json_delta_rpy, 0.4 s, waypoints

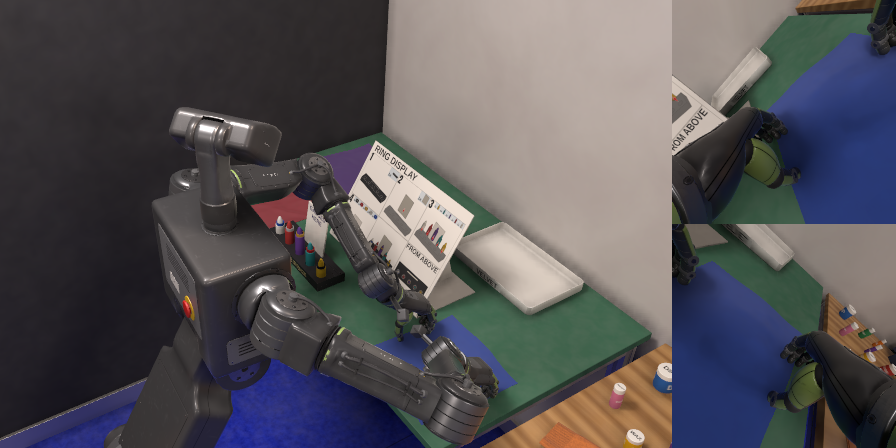R 484 -218 19, 2 3 -100, 100 5 2, 56, tips 15 11 124, 21 82 125, 4 82 125, -13 83 122, -28 85 109. L 488 -1 20, 2 2 -100, -100 9 -2, 57, tips 15 -11 124, 21 -82 125, 4 -83 125, -13 -83 121, -28 -85 109. Base. Camera -348 -1101 1347, 39 70 -59, 88 -48 1

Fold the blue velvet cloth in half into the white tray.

{"right": {"position": {"x": 0.4, "y": -0.8, "z": -3.8}, "thumb": {"thumb_x": 0.2, "thumb_y": -0.8, "thumb_z": 0.5}, "index": {"index_x": -0.6, "index_y": 0.0, "index_z": 0.6}, "middle": {"middle_x": 0.0, "middle_y": 0.7, "middle_z": -0.8}, "ring": {"ring_x": -0.1, "ring_y": 0.4, "ring_z": -0.4}, "little": {"little_x": 0.7, "little_y": -0.4, "little_z": -0.3}}, "left": {"position": {"x": 0.5, "y": -0.7, "z": -3.6}, "rotation": {"roll": 0.0, "pitch": 0.1, "yaw": 0.0}, "thumb": {"thumb_x": 0.0, "thumb_y": -0.1, "thumb_z": 0.0}, "index": {"index_x": 0.1, "index_y": 0.3, "index_z": -0.4}, "middle": {"middle_x": 0.0, "middle_y": 0.3, "middle_z": 0.0}, "ring": {"ring_x": 0.4, "ring_y": -0.3, "ring_z": 0.5}, "little": {"little_x": 0.1, "little_y": -0.1, "little_z": 0.0}}, "base": {"forward": 0.0, "left": -0.1, "turn_left": 0.0}}
